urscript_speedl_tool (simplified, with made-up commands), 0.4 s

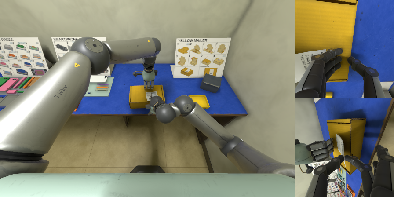R 26 522 390, -18 64 75, 6 77 -64, 0, tips 0 -10 145, 23 82 143, 0 6 146, -23 83 143. L 4 547 543, -1 100 10, -3 -10 99, 14, tips 0 16 145, 23 -15 147, 0 -15 146, -23 -16 148. Base. Head 0 52. Camera 641, 0 79 61, 100 0 0

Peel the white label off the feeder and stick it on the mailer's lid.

right: speedl(in_tool([0.000, 0.000, 0.000, 0.00, 0.00, 0.00]), a=5)
right: rq_move(255)
right: set_thumb([0.000, 0.025, -0.008])
right: set_index([0.000, 0.000, 0.000])
right: set_middle([0.000, -0.006, -0.003])
right: set_ring([0.000, 0.000, 0.000])
left: speedl(in_tool([0.000, 0.000, 0.000, 0.00, 0.00, 0.00]), a=5)
left: rq_move(227)
left: set_thumb([0.000, 0.000, 0.000])
left: set_index([0.000, 0.000, 0.000])
left: set_middle([0.000, 0.000, 0.000])
left: set_ring([0.000, 0.005, -0.004])
set_base([0.000, 0.000, 0.000])
set_head([0.00, 0.00])
